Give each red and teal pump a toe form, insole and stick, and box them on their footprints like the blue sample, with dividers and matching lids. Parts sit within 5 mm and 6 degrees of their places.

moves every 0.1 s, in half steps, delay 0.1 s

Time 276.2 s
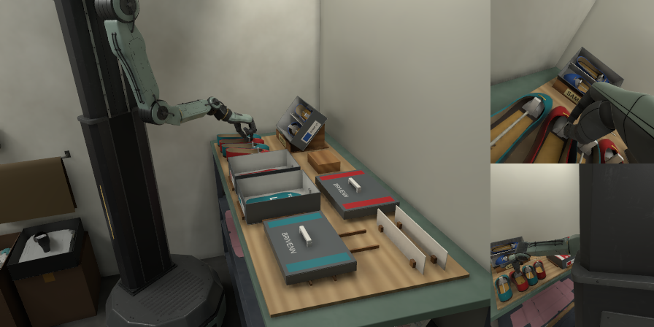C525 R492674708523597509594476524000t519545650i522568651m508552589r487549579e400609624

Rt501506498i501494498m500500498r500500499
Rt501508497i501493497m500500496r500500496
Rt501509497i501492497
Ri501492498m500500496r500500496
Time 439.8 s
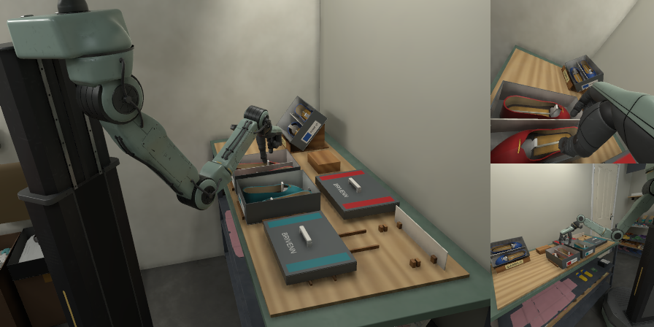C525 R512656605505599516542484589030t520521649i520587650m508553590r487549580e452639507

R510498472502530498500t500510500i501489500
R512500472502532498500t500511500i500494500
R512502470502532498500t500511500i500495500
R510502470502532498500t500503499i500496499m500500499
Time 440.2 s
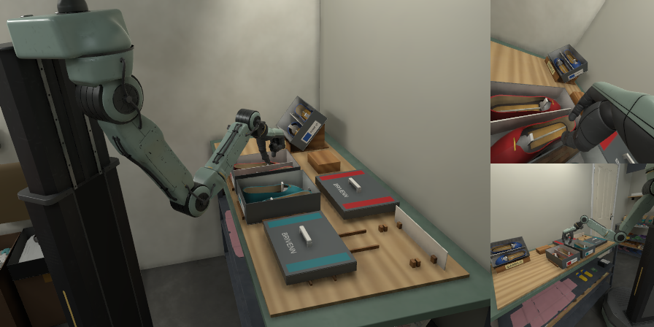C525 R515655598510598516564481574010t519535649i521576650m508553590r487549580e446644502

R508502471502534498500t501505498i502490498m500500497r500500498
R510504470500534498500t500502500i500499500m500499500r500499500
R510504472500532498500t500503500i500499500m500500501
R510506472500532498500t500507499i500496499m500500498r500500498
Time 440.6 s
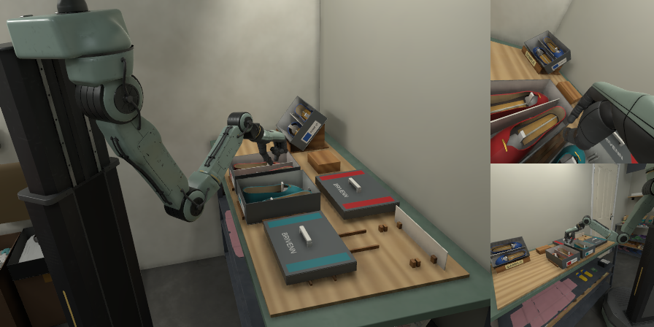C525 R517656592515598514579480558003t520539648i522570649m508552589r487548579e443645500

R510508472500532498500t500501500i500502500m500501500r500500501
R510512472502532498500t500498501m500500501
R510514472501530496500i499505501
R510516472499530496500
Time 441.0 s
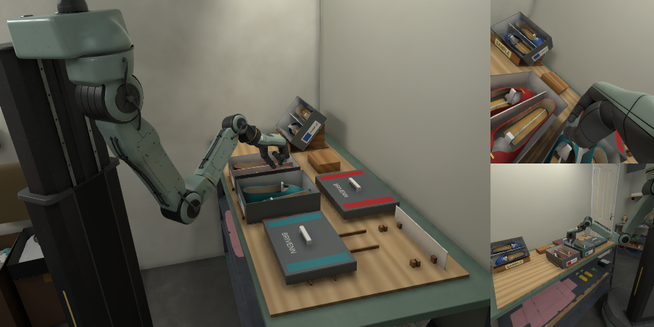C525 R519658586519597511590478537003t520540649i522572649m508553589r487548580e441646499

R509520476498528498500
R507524481500522498500
R505524483500520498500
R505524483500520498500
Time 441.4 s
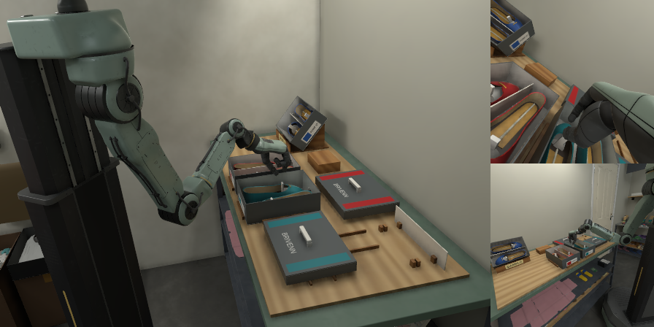C525 R521663581523597507595476519004t520539649i521573650m508553590r487548580e439647498

R504520487500516500500
R503516491500510500500
R503512493500506498500
R503512495498506498500
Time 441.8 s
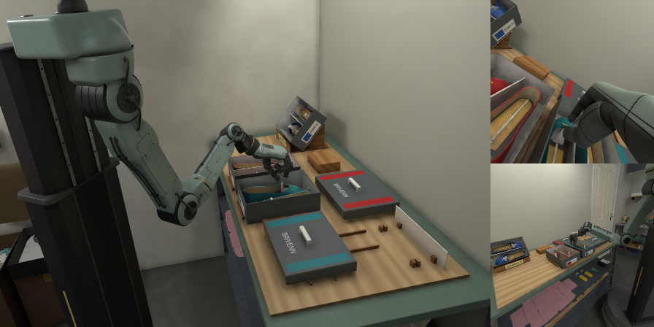C525 R522667578524597505597475508004t520539649i521573650m508553590r487548580e438647498

hold
R500502500
hold
hold
R500512498500500502500
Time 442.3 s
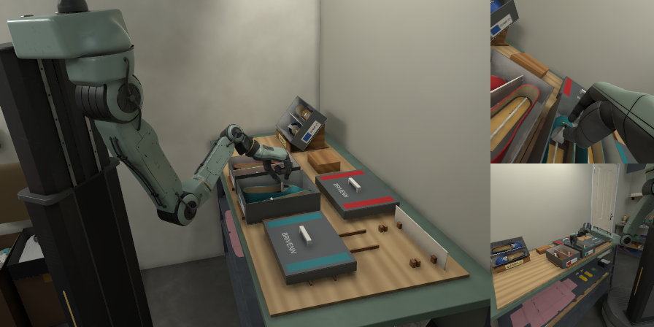C525 R523668577525597504597475507004t520539649i521573650m508553590r487548580e438647498

R500524498
R500526498
R500520500
R500512500
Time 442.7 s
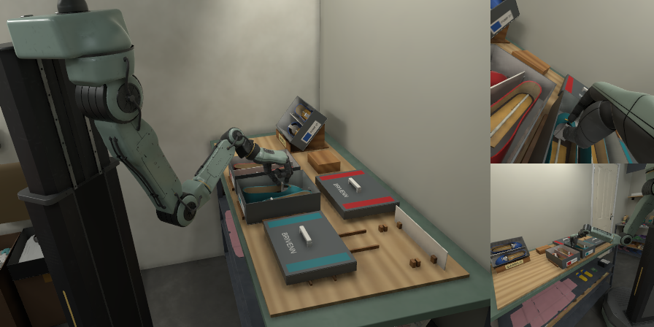C525 R523673577524597504597476507004t520539649i521573650m508553590r487548580e437648497

hold
hold
hold
Rt500505500i500498501
Rt500507500i501497501
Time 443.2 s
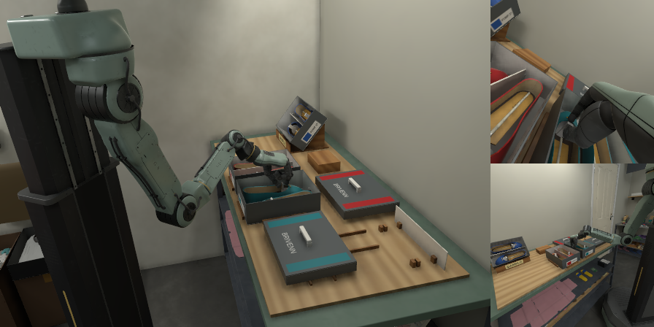C525 R523674577524597504597476507003t520540649i521573650m508552590r487548580e437648497

Ri501495500
Rt500506500i501493500
Rt500505500i501494500
Rt500503499i500496499r500500499
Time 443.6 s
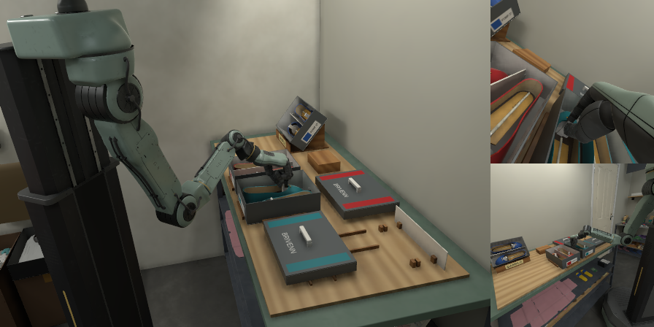C525 R523673577524597504597476507000t520546650i522568652m508552590r487548580e437648497

Rt501506497i501493497m500500497r500500497
Rm500499496r500500496
Rt501510497i501492497m500500496r500500496
Ri501492498m500500496r500500496
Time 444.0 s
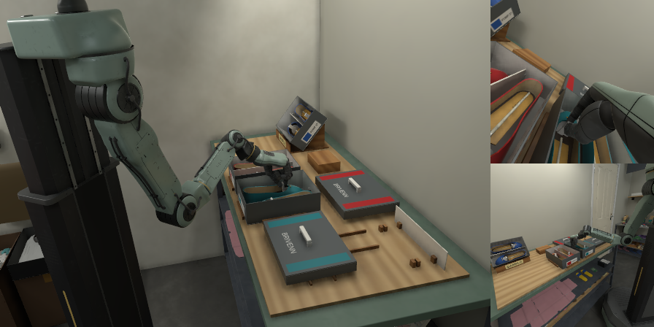C525 R523674577524597504597476507000t520546649i522567650m508552586r487548577e437648497

hold
Rt501508498m500500496r500501497
hold
R500498498500500502500m500500496r500501497
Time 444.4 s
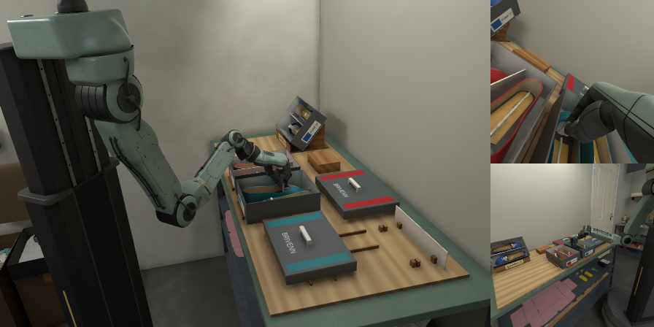C525 R523673577524597504597476507000t519547649i522567651m508552581r487549572e437648497

R500496498501500504500
R502496498499498506500m500501498r500501498
R502498498497498509500
R502500498498498510500
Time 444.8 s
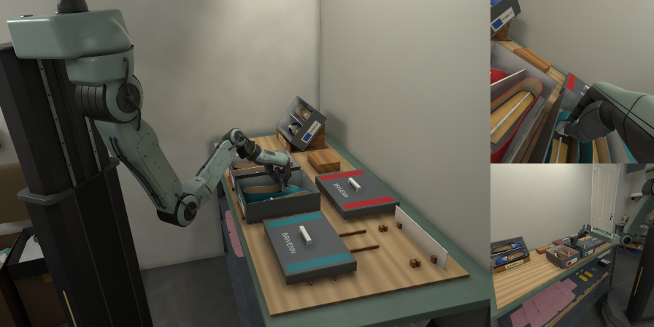C525 R522673577519598503598481508000t519547649i522567651m508553578r487550570e439647498

R502500498500498510500
R502498498500498510500
R502498498498498510500
R502498498498498510500
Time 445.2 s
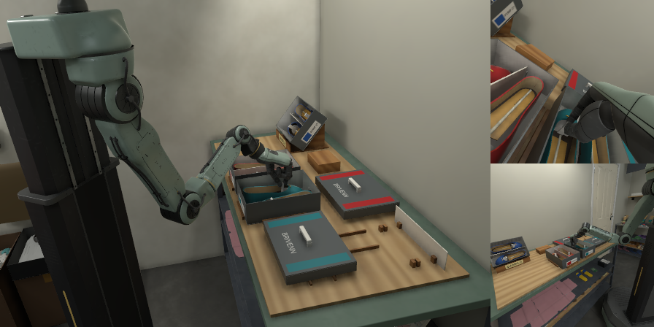C525 R523673576512599502599488510000t519547649i522567651m508553578r487550569e441646499

R502500498498498510500
R502500498499498508500
R502500498499498508500
R502500498499498508500
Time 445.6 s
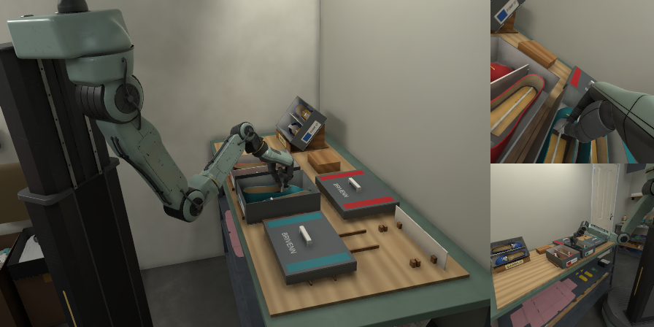C525 R523673576504600501599495511000t519547649i522567651m508553578r487550569e443645501

R502502498499500508500
R502502500499500506500
hold
R500500500
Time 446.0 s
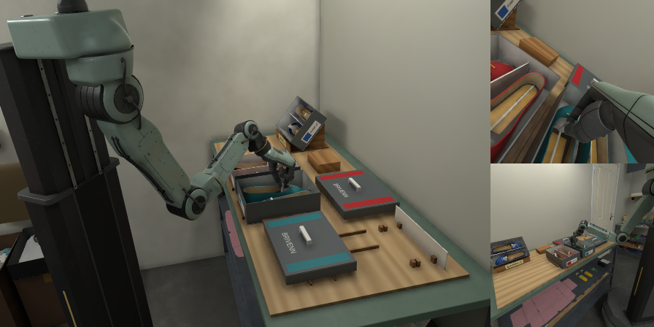C525 R523673576500600501599500512000t519546649i522567651m508553578r487550569e445644502

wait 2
Rt501504499i501496499
Rt501500500i500499500
Rt500499500i500501500
hold
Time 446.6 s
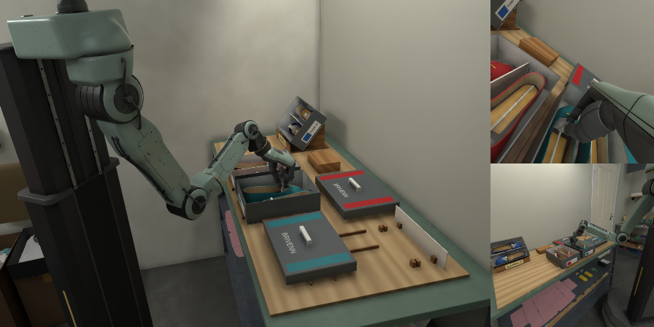C525 R523673576500600501599500512000t519545650i522567651m508553578r487550569e445644502

Rt500499500i500501500
Ri500502500
Rt500495499i499505499m500500501r500500501
Rt500495499i499506499m500500502r500499505
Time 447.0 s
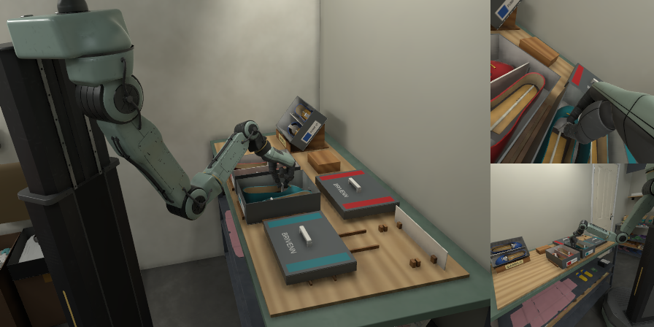C525 R523673576500600501599500512000t519544650i522569651m508553578r487550569e445644502

Ri499504500m500497505r500499507
Ri500501500m500498506r500499507
R500486500m500500504r500499505
R500464500m500500503
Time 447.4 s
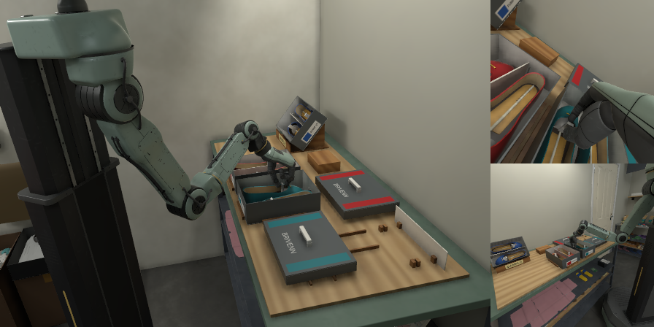C525 R523673576500600501599500512004t519539649i521573650m508551584r487549577e445644502

R500448500m500500503
R500444498m500500503r500500501
R500456498
R500480500m500501502
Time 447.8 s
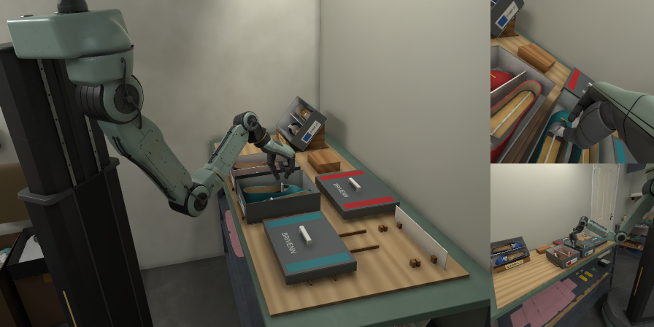C525 R523662576500600501599499512004t519539649i521573650m508551588r487548579e447642505

hold
hold
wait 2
Rt500495501i500508502m500500505
Rt500479503i501523503m499506526
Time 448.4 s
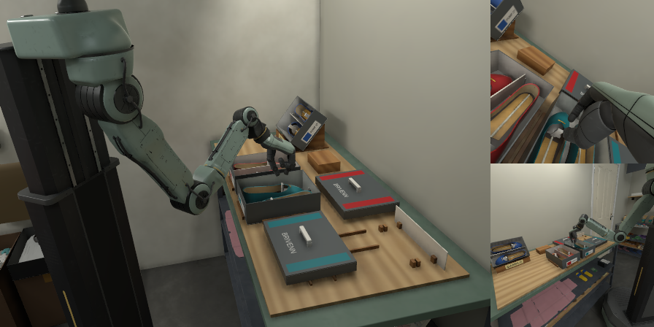C525 R523661576500600501599500512005t519539649i521573650m508552589r487548580e447642505

Rt500463502i504538501m497533551
Rt501461499i505541497m497563550
Rt500469496i507528496m500558530
Ri506513497m504540507
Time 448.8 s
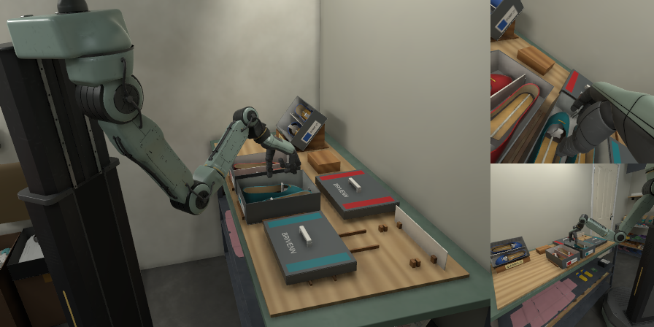C525 R523661576500600501599500512076t519504651i525613652m504585643r487548580e447642505

Ri504503499m503517500
hold
R500498498t500501501i500498501m500498500
R507496493t500505501i500495501m500493500
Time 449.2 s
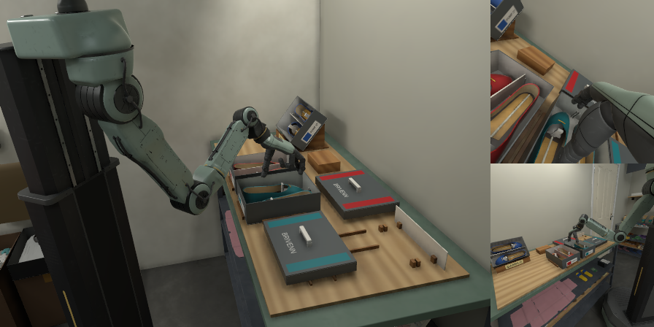C525 R523661576500600501599500512115t519487648i531625649m508625650r487548580e447642505

R516492485t500509501i500492501m500490500
R523490480t500511501i500491500m500489500
R529490475i500491500m500489500
R538490468500498498500t501507500i500490500m500490500
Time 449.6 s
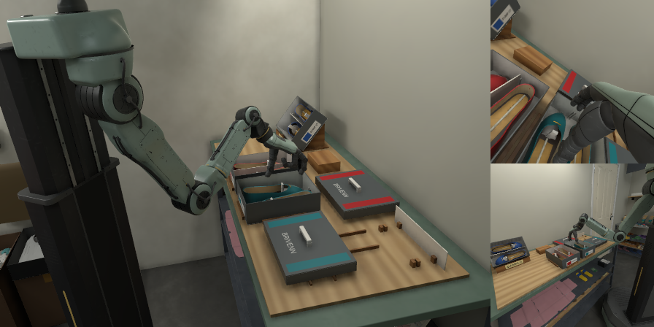C525 R526660573500600501599500512101t519495648i531616650m508614650r487548580e449642504

R548490458i500490500m500490500
R555492451t500503499i500490500m500490500
R557494449500498498500t500505500i500490500m500489500
R559496448t500509500i500490500m500489500
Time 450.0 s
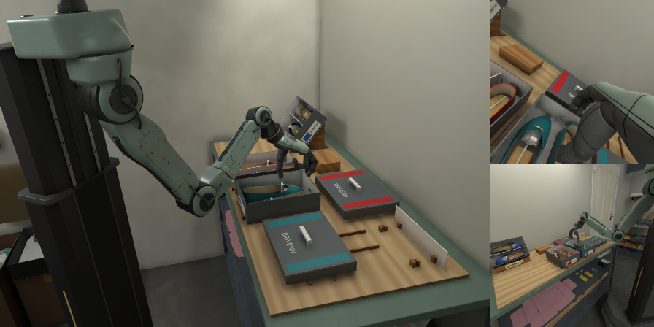C525 R536658564501600501599499513080t520503649i530603650m508601650r487548580e453642501

R561498446501500496500t500510500i500489500m500489500
R563498446501500496500t500510500i500489500m500489500
R563500446t500510500i500489500m500489500
R563500448500498498500t500510500i500490500m500490500
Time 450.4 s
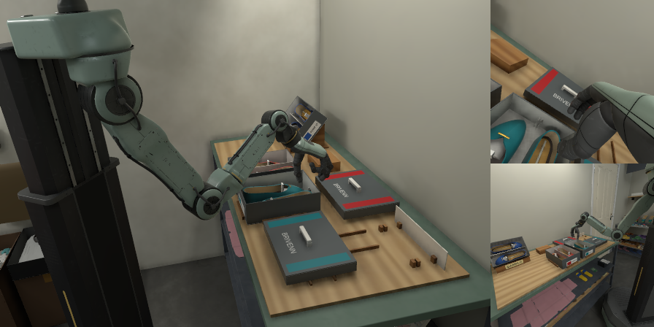C525 R549657552503600501599497514054t520514649i530589650m508586650r487548580e458641496

R561502446t500511500i500490500m500494500
R561504446501500496500t500511500m500494500
R561506446501500496500t500511500i500494500
R561506446t500511500
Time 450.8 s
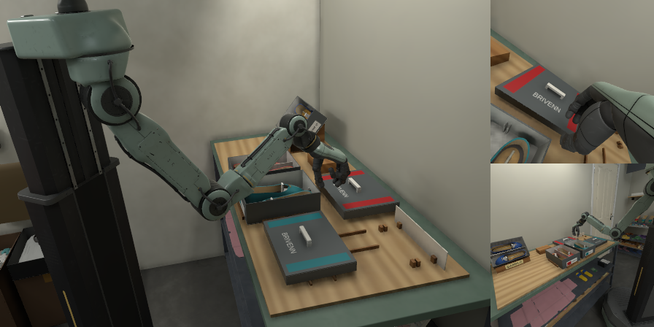C525 R563658541504600501599496514030t520528649i531576650m508576650r487548580e465640492

R563506446499498496500t500506500
R563506446t500502499i500499499
R561506446t500502500
R559506446502500498500i500501500
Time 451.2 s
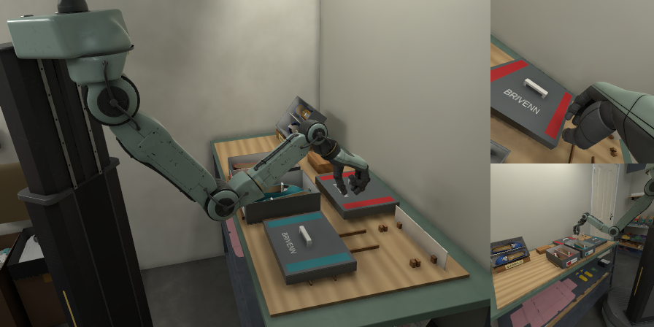C525 R578659527505600501599494516017t520537649i530572650m508574650r487548580e473636487

R561506446501498496500i500501500
R561506446
R563506448
R561506448501500496500
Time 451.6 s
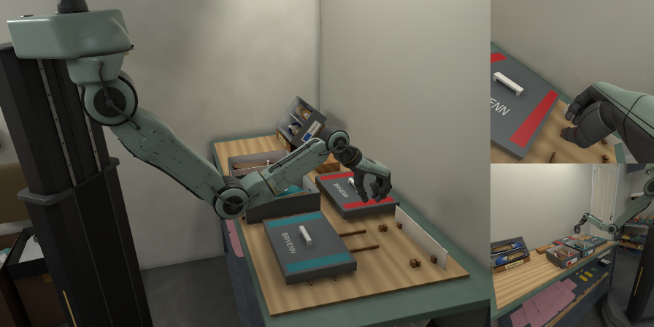C525 R592661515507600502598493517016t520539649i530573650m508573650r487548580e481631482

R561506446
R559508446499498496500
R557510449
R556514453
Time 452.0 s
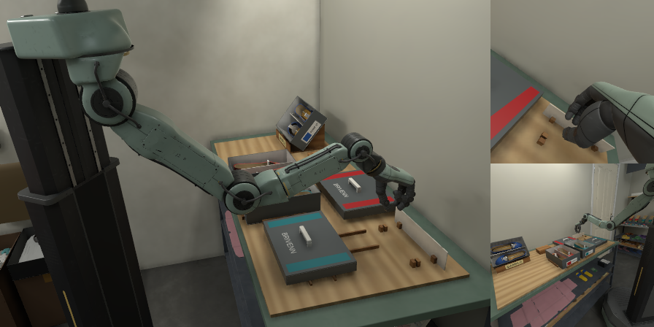C525 R605663504508600502598491518016t520539649i530573650m508573650r487548580e490625477

R552514456501500496500
R539516466
R529516475
R520516483500500498500
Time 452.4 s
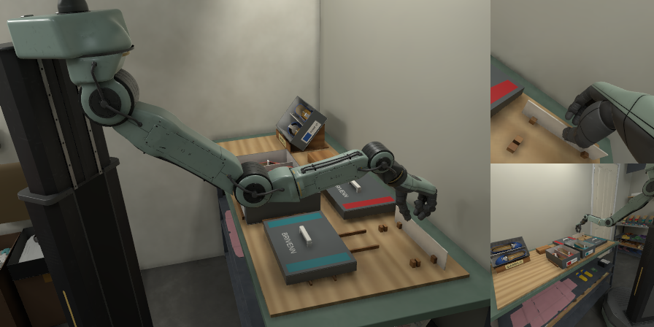C525 R615666495510600503598490518016t520539649i530573650m508573650r487548580e496618474

R514514488
R505510495
R502502500
hold
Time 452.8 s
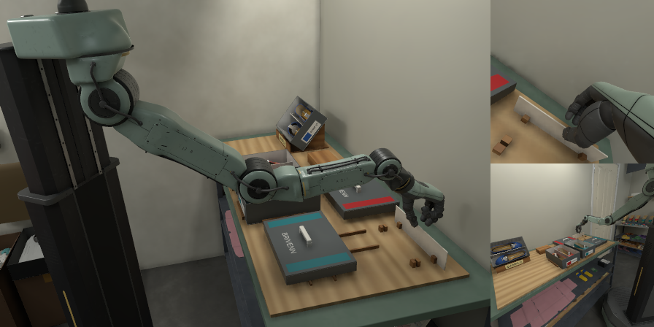C525 R618669493510599503598490518016t520539649i530573650m508573650r487548580e498616473

hold
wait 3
R500500502
hold
hold
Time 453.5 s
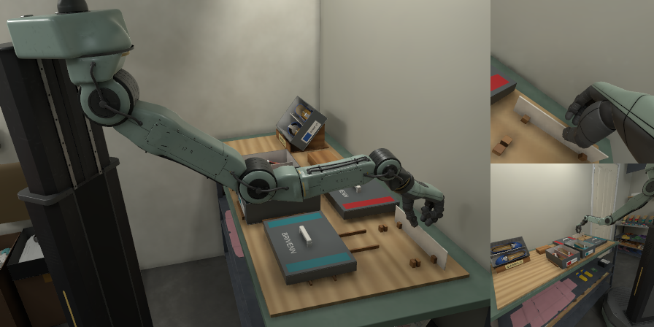C525 R618669493510599503598489518016t520539649i530573650m508573650r487548580e498616473

hold
R500512498500500498500
R500522498
R500524500
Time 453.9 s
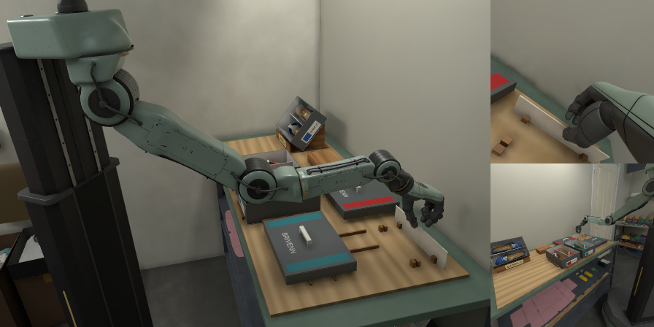C525 R618672493511599502598489518016t520539649i530573650m508573650r487548580e498617473

R500518500
R500512500
hold
hold
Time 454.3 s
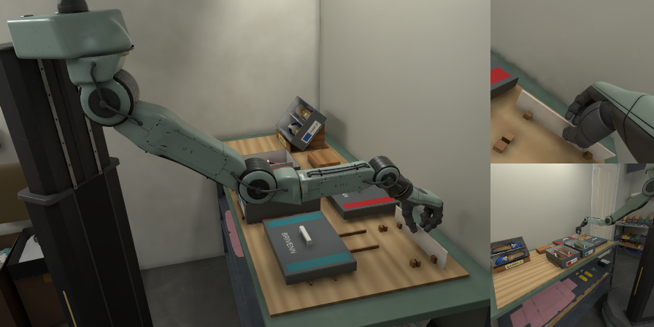C525 R618674493511599502598489518016t520539649i530573650m508573650r487548580e498616473

hold
Rt499503499i500499500m500498499
Rt499507499i500496500m500494499
Rt500506500m500495500
Rt500504500i500496500m500496500
Rt500504500i500496500m500496500
